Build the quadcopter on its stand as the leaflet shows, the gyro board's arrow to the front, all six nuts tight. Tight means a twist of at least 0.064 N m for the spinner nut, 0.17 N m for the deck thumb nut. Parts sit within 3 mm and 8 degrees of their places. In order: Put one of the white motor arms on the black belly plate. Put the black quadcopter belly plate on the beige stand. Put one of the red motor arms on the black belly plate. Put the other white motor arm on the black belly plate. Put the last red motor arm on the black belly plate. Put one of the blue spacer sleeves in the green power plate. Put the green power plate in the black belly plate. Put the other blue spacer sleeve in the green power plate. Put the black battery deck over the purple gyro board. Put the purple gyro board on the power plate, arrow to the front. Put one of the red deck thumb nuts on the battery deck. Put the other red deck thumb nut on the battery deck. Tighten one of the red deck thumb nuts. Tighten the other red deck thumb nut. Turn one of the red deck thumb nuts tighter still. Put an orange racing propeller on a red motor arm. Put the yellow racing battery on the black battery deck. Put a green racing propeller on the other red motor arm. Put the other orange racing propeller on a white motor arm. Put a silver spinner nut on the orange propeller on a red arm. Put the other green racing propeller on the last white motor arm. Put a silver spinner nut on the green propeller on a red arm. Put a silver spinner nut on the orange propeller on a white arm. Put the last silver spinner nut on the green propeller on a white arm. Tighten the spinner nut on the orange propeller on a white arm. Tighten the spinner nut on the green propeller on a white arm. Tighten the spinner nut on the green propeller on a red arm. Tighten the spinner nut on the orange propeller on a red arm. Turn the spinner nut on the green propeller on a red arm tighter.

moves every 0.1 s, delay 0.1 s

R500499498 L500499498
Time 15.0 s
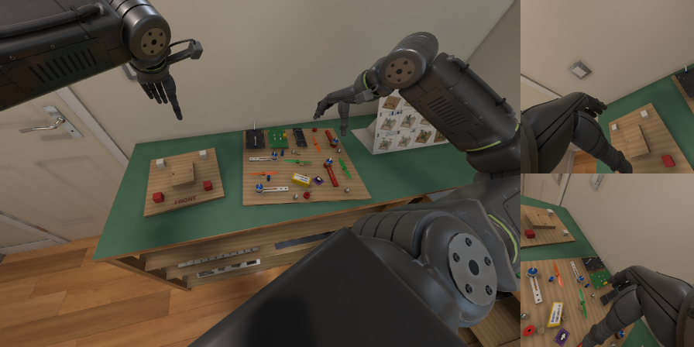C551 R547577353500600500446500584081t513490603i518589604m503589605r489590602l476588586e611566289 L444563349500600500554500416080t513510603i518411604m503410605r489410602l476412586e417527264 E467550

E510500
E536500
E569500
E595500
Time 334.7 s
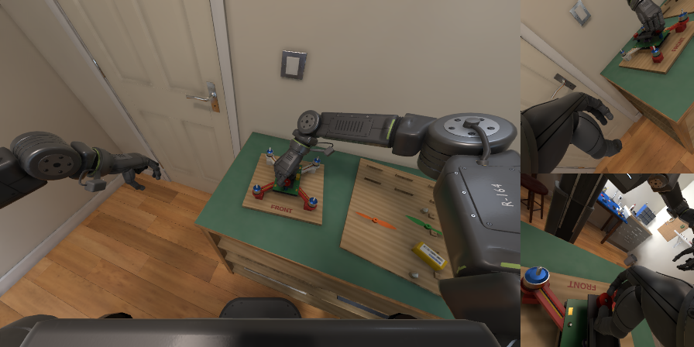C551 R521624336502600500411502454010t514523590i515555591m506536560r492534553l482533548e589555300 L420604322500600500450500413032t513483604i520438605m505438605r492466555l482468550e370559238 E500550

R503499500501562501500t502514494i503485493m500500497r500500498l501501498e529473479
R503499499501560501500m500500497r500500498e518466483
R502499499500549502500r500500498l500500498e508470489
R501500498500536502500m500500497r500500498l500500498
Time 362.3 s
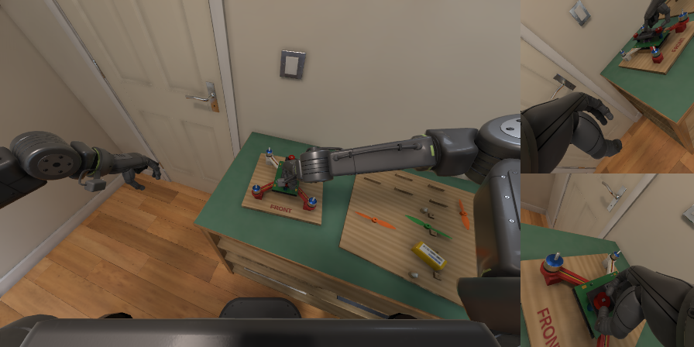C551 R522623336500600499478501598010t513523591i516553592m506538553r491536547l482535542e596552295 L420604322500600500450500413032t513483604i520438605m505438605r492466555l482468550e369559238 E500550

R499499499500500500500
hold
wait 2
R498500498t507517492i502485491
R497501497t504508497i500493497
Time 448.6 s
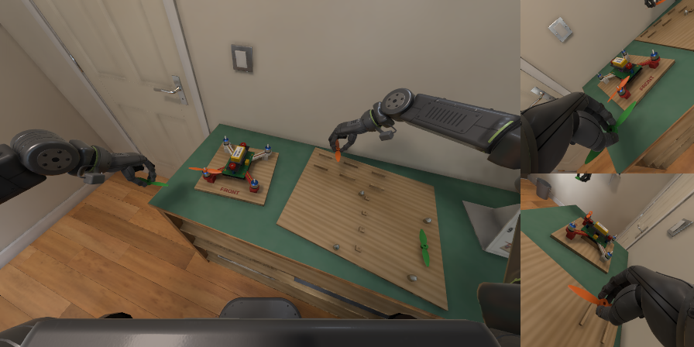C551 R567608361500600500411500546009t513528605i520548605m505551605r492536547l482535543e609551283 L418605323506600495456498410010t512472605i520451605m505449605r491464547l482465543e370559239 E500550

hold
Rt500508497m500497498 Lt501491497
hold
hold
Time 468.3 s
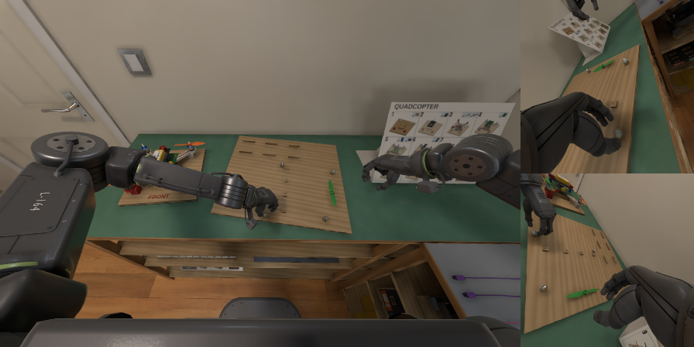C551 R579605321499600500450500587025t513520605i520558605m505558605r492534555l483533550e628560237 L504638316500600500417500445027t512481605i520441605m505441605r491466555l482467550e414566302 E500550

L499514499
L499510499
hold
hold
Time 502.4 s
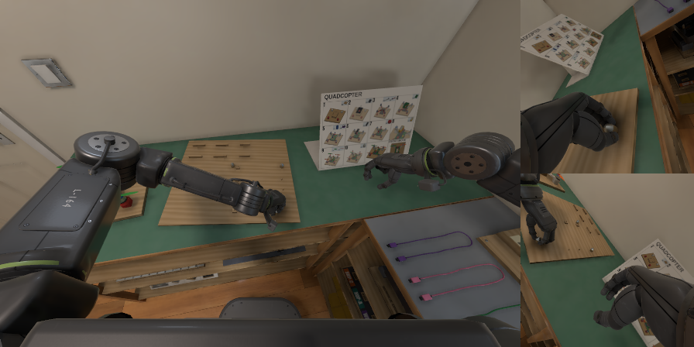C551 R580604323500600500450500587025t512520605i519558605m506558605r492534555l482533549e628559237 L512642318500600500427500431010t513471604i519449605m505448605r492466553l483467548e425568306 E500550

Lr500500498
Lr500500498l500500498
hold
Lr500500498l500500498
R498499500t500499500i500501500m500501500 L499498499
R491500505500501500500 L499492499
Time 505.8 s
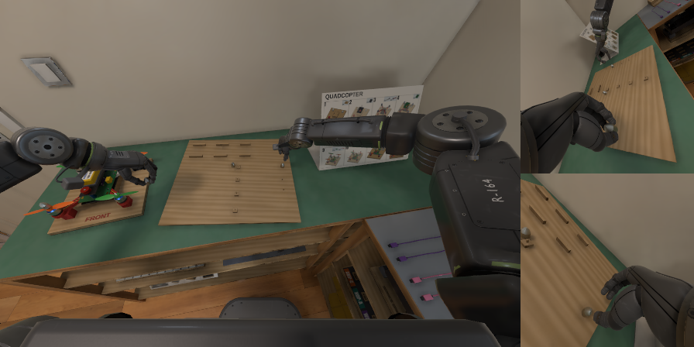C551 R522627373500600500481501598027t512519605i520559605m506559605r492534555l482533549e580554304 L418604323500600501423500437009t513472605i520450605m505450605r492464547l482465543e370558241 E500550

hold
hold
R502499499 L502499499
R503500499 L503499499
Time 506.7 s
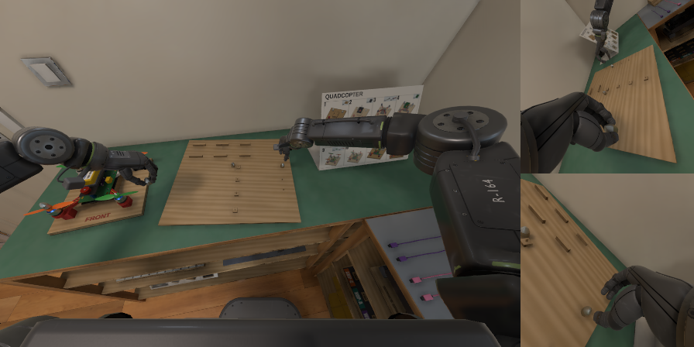C551 R523628373500600500481500598027t512519605i520559605m506559605r492534555l482533549e580554304 L419604323500600501423500437009t513472604i520450605m506450605r492464547l482465543e370557241 E500550

R501522499
R501523499
R501521499
R501518499
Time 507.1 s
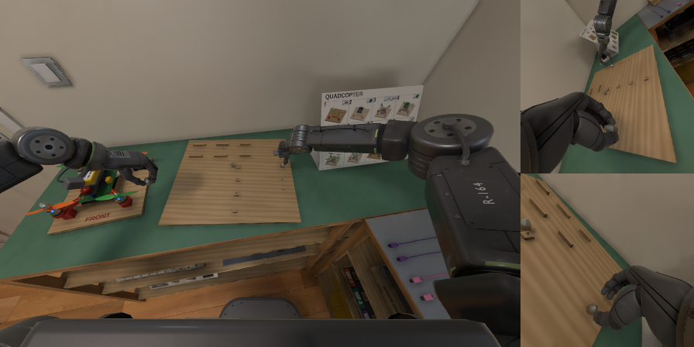C551 R523636373500600500481500598027t512519605i520559605m506559605r492534555l482533549e579560304 L419604323500600501423500437009t513472604i520450605m506450605r492464547l482465543e370557241 E500550

R501517498
R501514499 L501499499
R501510499
hold
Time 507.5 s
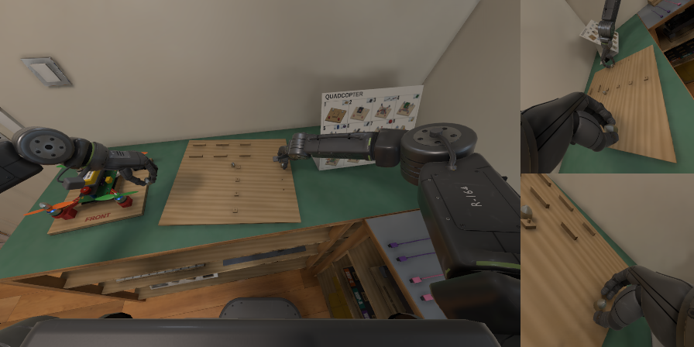C551 R523641373500600500481500598027t512519605i520559605m506559605r492534555l482533549e578563304 L419604323500600501423500437009t513472604i520450605m506450605r492464547l482465543e370557241 E500550

hold
Rt500503500i500498500m500498500
Rt500506500i500496500m500495500
hold
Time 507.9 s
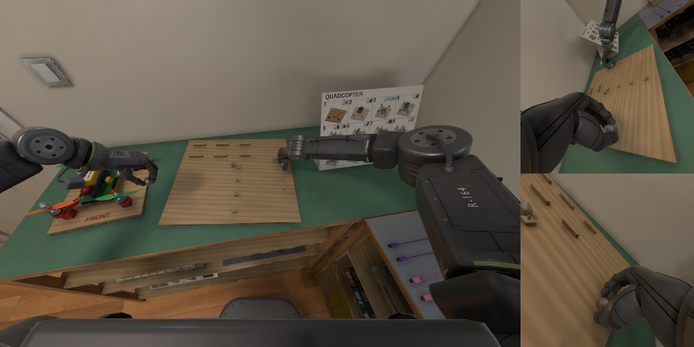C551 R523642373500600500481500598023t512522605i520557605m506557605r492534555l482533549e578563304 L419604323500600501423500437009t513472604i520450605m506450605r492464547l482465543e370557241 E500550

Rt500505500i500496500m500495500
Rt500504500i500496500m500495500
Rt500504500i500496500m500495500
Rt500505500i500496500m500495500
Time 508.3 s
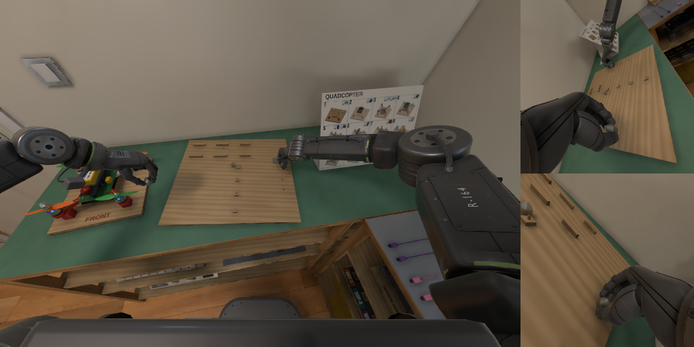C551 R523642373500600500481500598012t512527605i520552605m506551605r492534555l482533549e578563304 L419604323500600501423500437009t513472604i520450605m506450605r492464547l482465543e370557241 E500550

Rt500500499m499500500
Rt501505498i500499499m499498499
Rt501510497i499497499m499496498r500500498l501500499
Rt501512497i499496499l501500498
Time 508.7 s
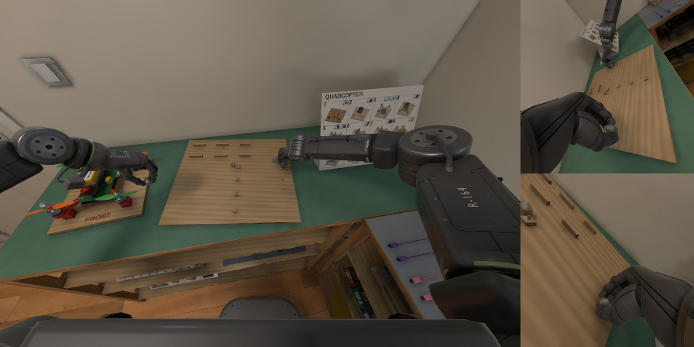C551 R523642373500600500481500598010t513528604i520552605m505550605r492534555l482533549e578563304 L419604323500600501423500437009t513472604i520450605m506450605r492464547l482465543e370557241 E500550

Rt501508498i499496499r500500497
Rl500500498
Rt500506498i500495498r500500498l500500498
Rr500500498
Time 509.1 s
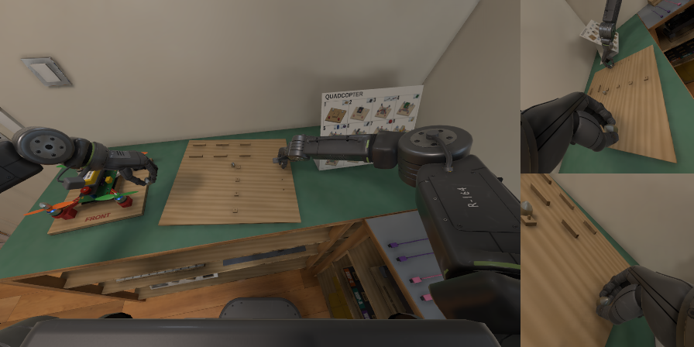C551 R523642373500600500481500598009t513529604i520552605m505550605r492534552l482533547e578563304 L419604323500600501423500437009t513472604i520450605m506450605r492464547l482465543e370557241 E500550

Lt501492498i500503499m499505497
R501498498t500507498i499497499r500500498l500501498
R501492498
R501485499e500490501
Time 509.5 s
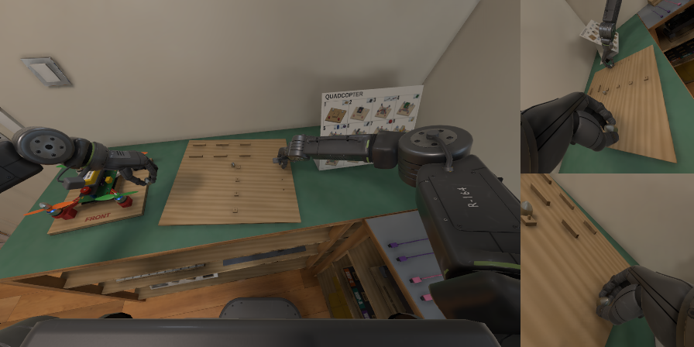C551 R523641373500600500481500598009t513529604i520551605m505550605r492534550l482534545e579563304 L419604323500600501423500437009t513472604i520450605m505450605r492464547l482465543e370557241 E500550

R500478499r500501498l500501499e500484501
R500471499
R501460499
R501450499
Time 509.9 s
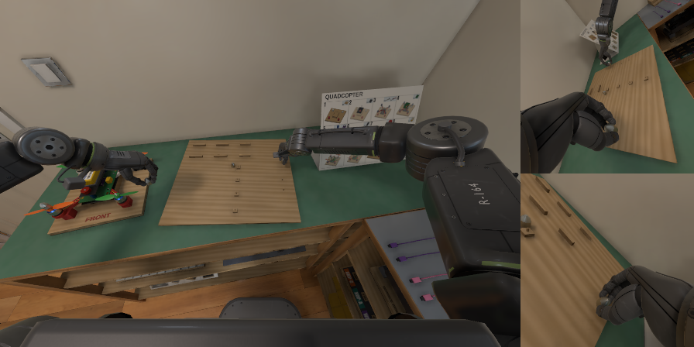C551 R523632373500600501481499598009t513529604i520551605m505550605r492535548l482535544e580557304 L419604323500600500423500437009t513472604i520450605m505450604r492464547l482465543e370557241 E500550

R502442499
R501442498t500509497i499495499r500501499l500500499e506469494
R501452498t500510497m500495498e503474495
R501465499
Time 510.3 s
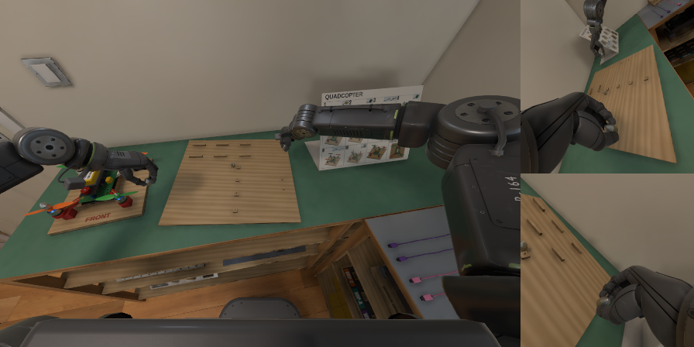C551 R523611373500600501481499598009t513529604i520551605m505550605r492536547l482535543e583546302 L419604323500600501423500437009t513472604i520450605m505450604r492464547l482465543e370557241 E500550

R501480499t500508497m501496498
R501490499t500506498i499496498m501497498 Lt500492498i499504499m500503499
hold
hold
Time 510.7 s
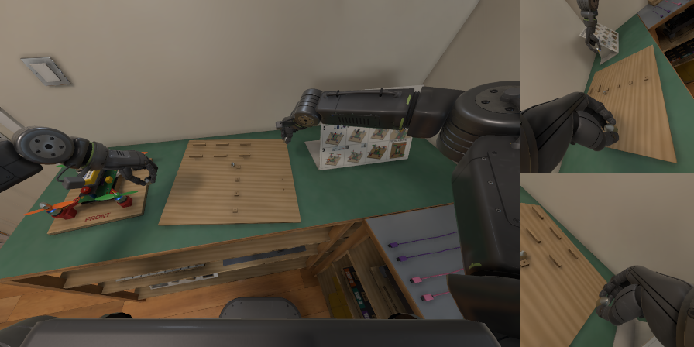C551 R523607373500600500481500598009t512528604i520551605m506550605r492536547l482535543e583544301 L419604323500600500423500437009t513471605i520450605m505450605r492464547l482465543e370557241 E500550

hold
B500500501
B502505508
B505513520
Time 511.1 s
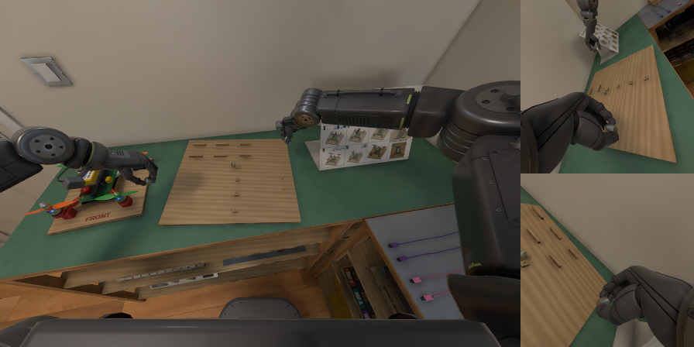C551 R523607373499600500481499598010t512528604i520551605m506550605r492536547l482535543e582544301 L419603323499600501423500437009t513471605i520450605m505450605r492464547l482465543e369557242 E500550

R498500500 B507522534
B510530547
B512537558
L497500499500500499500 B513542566
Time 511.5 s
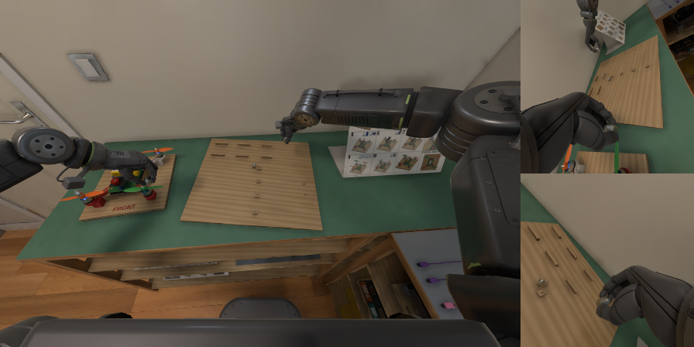C551 R522608373499600500481500598010t512528604i520551605m506550605r492536547l482535543e582544301 L418604323499600500423500437009t513471605i520450605m505450605r492464547l482465543e369557241 E500550

B513545571
B514546573
B514546572
L501499498 B513543567
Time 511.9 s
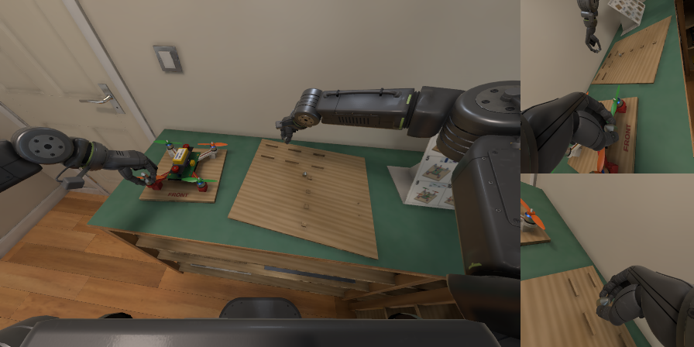C551 R523608372500600500481500598010t512528604i520551605m506550605r492536547l482535543e588544298 L419604322500600500423500437009t513471605i520450605m505450605r492464547l482465543e373557243 E500550

B512538559
B510531549
B508523537
B505514523
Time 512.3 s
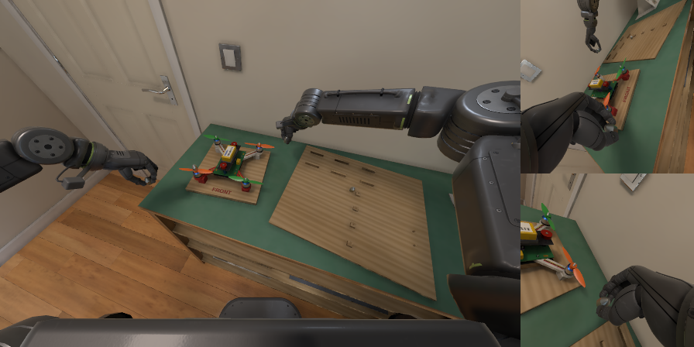C551 R524607372500600500481500598010t512528604i520551605m506550605r492536547l482535543e585544300 L420604322500600500423501437009t513471605i520450605m505450605r492464547l482465543e372557241 E500550

hold
Lt499493497m501504498
hold
hold
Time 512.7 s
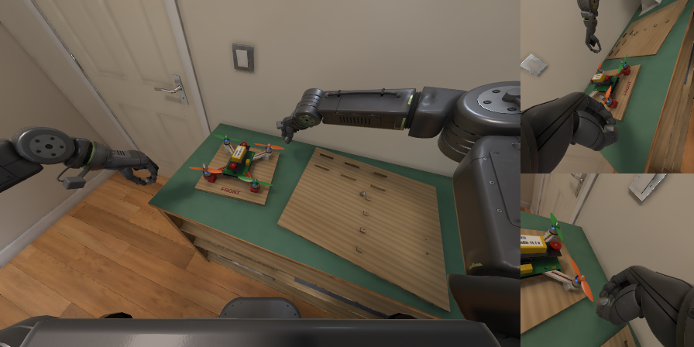C551 R523608373499600500481499598010t512528604i520551605m506550605r492536547l482535543e583544301 L419603323500600501423500437009t512472604i520450605m505450605r492464547l482465543e370557242 E500550

hold
hold
hold
hold
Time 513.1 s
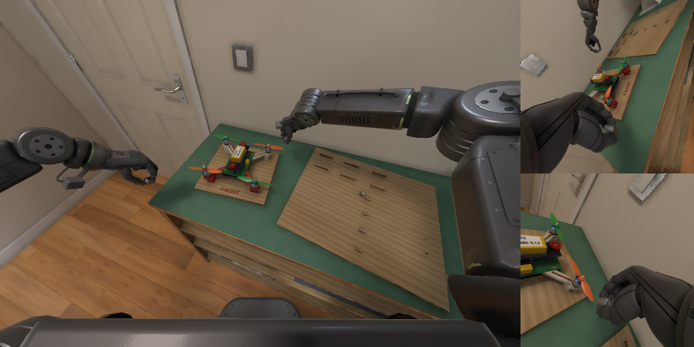C551 R523608373500600500481500598010t512528604i520551605m506550605r492536547l482535543e583544301 L419604323500600500423500437009t512472604i520450605m506450605r492464547l482465543e370557241 E500550

R501499499
R495499503500499500500 Lt501492498
R488500509500497500500
R478501517500494500500
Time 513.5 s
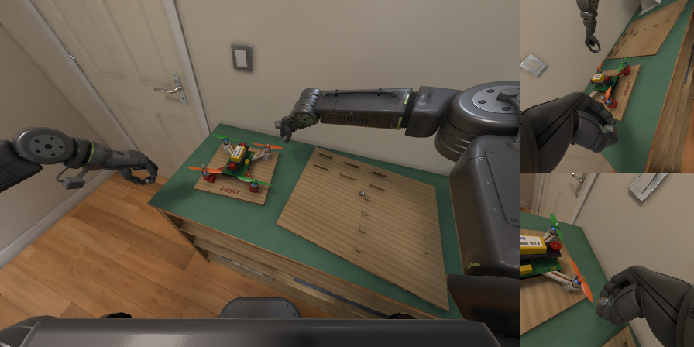C551 R521608374500600500479500598010t512528604i520551605m506550605r492536547l482535543e581544302 L419604323500600500423500437009t512472604i520450605m506450605r492464547l482465543e370557241 E500550

R471503523500492500500
R468510525500492500500t501508498
R470516523501492500500t501509498m499496499
R479519516t501510497i499495499
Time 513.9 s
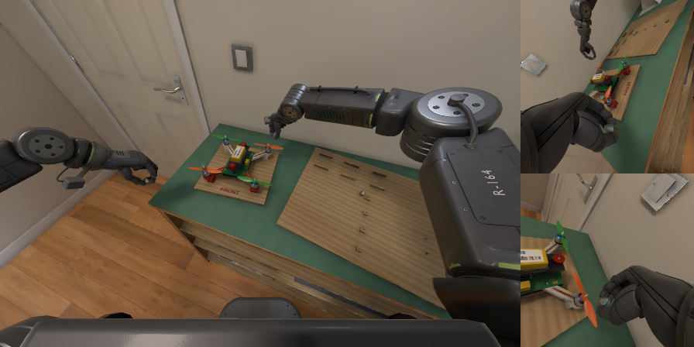C551 R511611382500600499470501595009t513529604i520551605m505550605r492536547l482535543e569550307 L419604323500600500423500437009t512472604i520450605m506450605r492464547l482465543e370557241 E500550

R489518509501497500500t501511497m500495499
R497513503m500495498 Lt502492498
R501508500t500508497m500496498
R501505499t500506498i499495498
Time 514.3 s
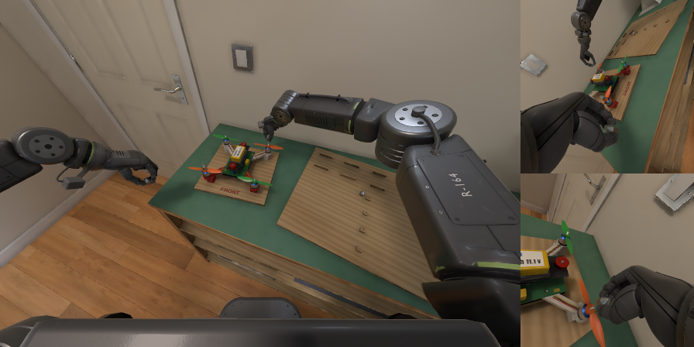C551 R508616385500600500468500595009t513529604i520552605m505550605r492536547l482535543e565554308 L419604323500600500423500437009t513472604i520450605m506450605r492464547l482465543e370557241 E500550

R500503499
R500503498i500496499m500497499
R501502498
R501502498
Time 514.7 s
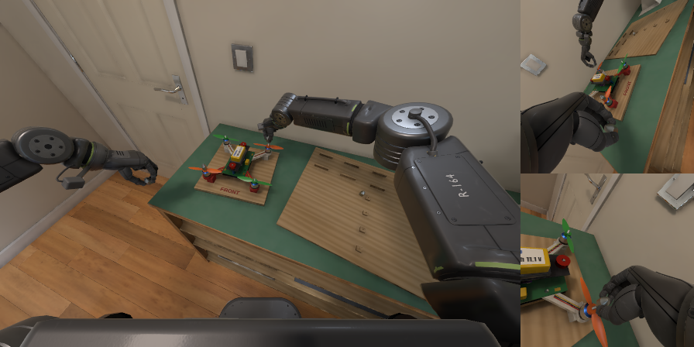C551 R508617385500600500468500595009t513529604i520551605m505550605r492536547l482535543e564555308 L419604323500600500423500437009t513472604i520450605m506450605r492464547l482465543e370557241 E500550

R501502499
hold
R501501499
hold
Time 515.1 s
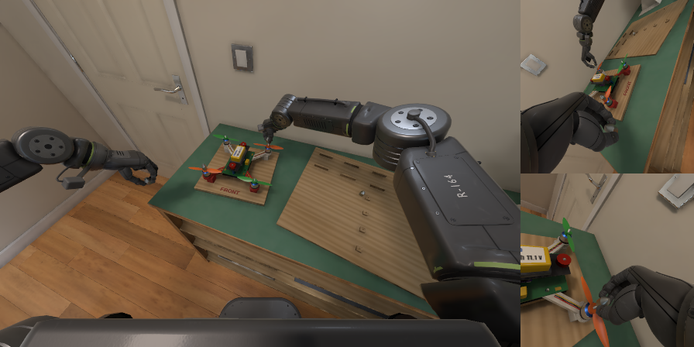C551 R507618385500600500468500595009t513529604i520551605m505550605r492536547l482535543e564556308 L419604323500600500423500437009t513472604i520450605m506450605r492464547l482465543e370557241 E500550

hold
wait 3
R502499498
R502499497
R503500497
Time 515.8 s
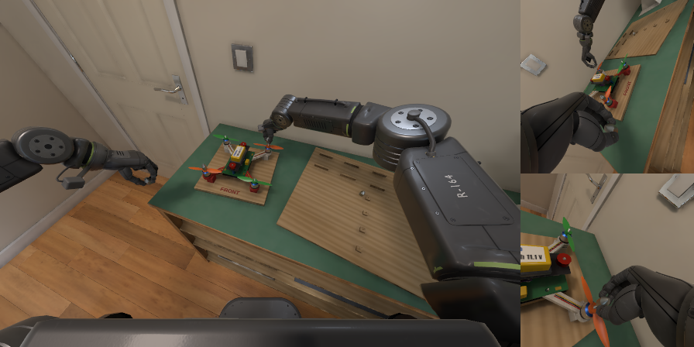C551 R508618385500600500468500595009t513529604i520551605m505550605r492536547l482535543e564556308 L419604323500600500423500437009t513472604i520450605m506450605r492464547l482465543e370557241 E500550

Re500498499
R501502498
R501503498
R501504498
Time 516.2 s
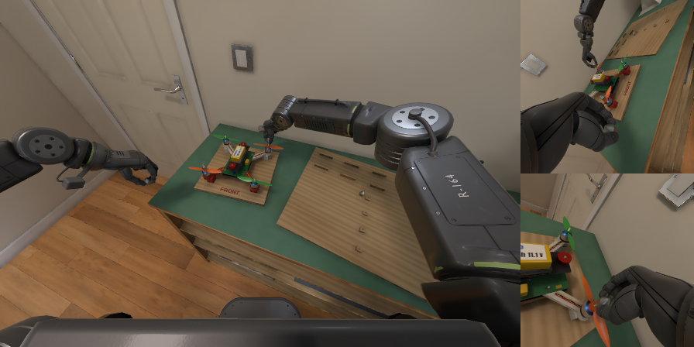C551 R508619385500600500468500595009t513529604i520551605m505550605r492536547l482535543e565555308 L419604323500600500423500437009t513472604i520450605m506450605r492464547l482465543e370557241 E500550

R501505499
R501505499
R501506499
R501504498
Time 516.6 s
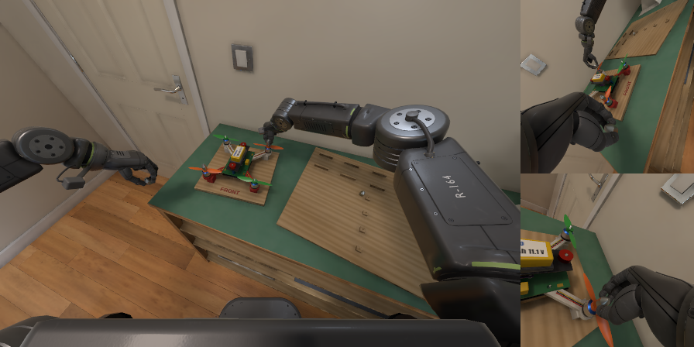C551 R508621385500600500468500595009t513529604i520551605m505550605r492536547l482535543e564556308 L419604323500600500423500437009t513472604i520450605m506450605r492464547l482465543e370557241 E500550

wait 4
R501500499t500503499i499498499m500498499
Rt500499500i500499500m500499500
Ri500501500m500501500
Rt500499500i500502500m500502500
Rt500498500i500503500m500503500
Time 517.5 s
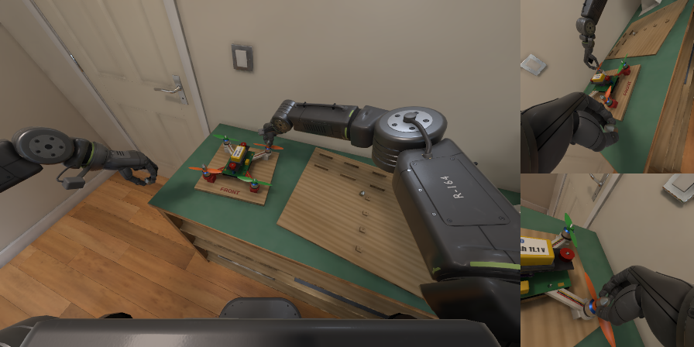C551 R508622385500600500468500595013t513527604i520554605m505552605r492536547l482535543e564557308 L419604323500600500423500437009t513472604i520450605m506450605r492464547l482465543e370557241 E500550

Rt500497500i500503500m500503500
Rt500494500i500505500m500506500r500500501l500499503
Ri500503500r500498505
Rl501499505
Rr500499503
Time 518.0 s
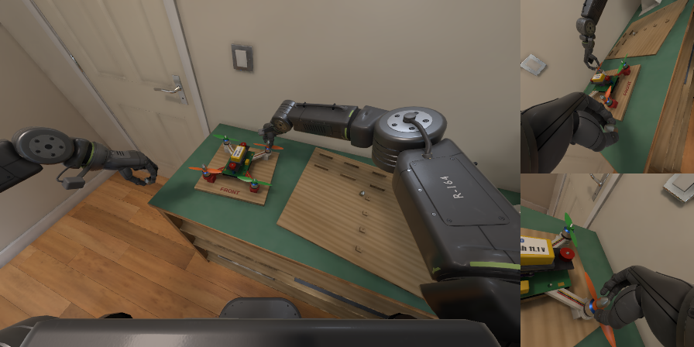C551 R508622385500600500468500595024t513521604i521558605m505557605r492534552l482534547e564557308 L419604323500600500423500437009t513472604i520450605m506450605r492464547l482465543e370557241 E500550

R501494498r500500502l500500502 L506499500
R501484498r500500502l500500501 L516500502
R506472494r500499502l500500501 L531501505
R515463487500499501500r500500502l500500501e523474493 L547502509
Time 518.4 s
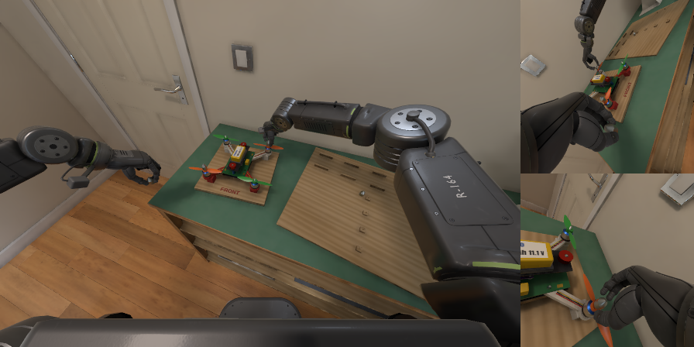C551 R508617384500600500468500595024t513521604i521558605m505558605r492534554l482534548e566555308 L424604324500600500423500437009t513472604i520450605m506450605r492464547l482465543e371556244 E500550

R528464476500498501500l500500501e540472487 L559502512
R540473465500497501500r500500501l500499501e553475480 L566502513t501491498i499505498
R549484457500496500500 L569502513t501490497i499506498
R552491453499496500500 L570502512t501489497m499505498e528480557
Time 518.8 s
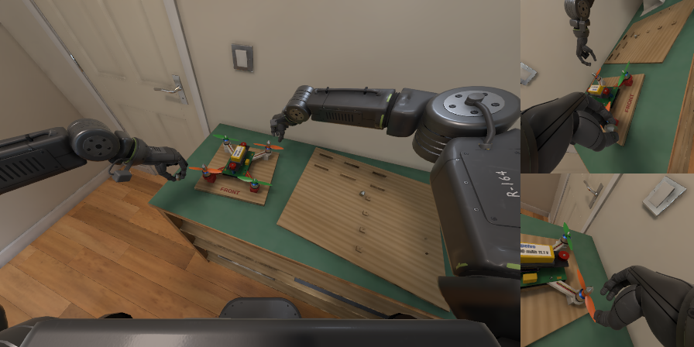C551 R520607374500600501465499594024t513521604i521558605m505558605r492534555l482533550e582545302 L444605328499600500423499437009t513472604i520450605m506450605r492464547l482465543e376550261 E500550

R553495451499496500500 L569502512i498506498e534478557
R553497451498496500500 L568502513
R553497451498496500500 L568503513
R553497451499495500500 L569503513
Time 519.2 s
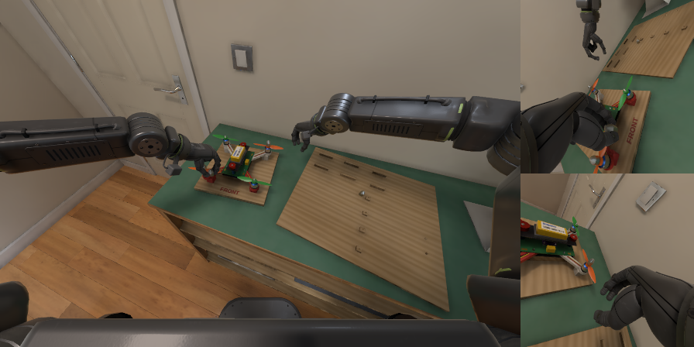C551 R538606358500600501461499592024t513521604i521558605m505558605r492533555l482533550e603544288 L468606333499600500423499437009t513471604i519450605m505450605r492464547l482465543e388543281 E500550

R553497451499495500500 L567506513501501499500e553494548
R552498451499495500500 L564513512
R552498452499496500500 L551518510
R552498452499496499500 L534523506
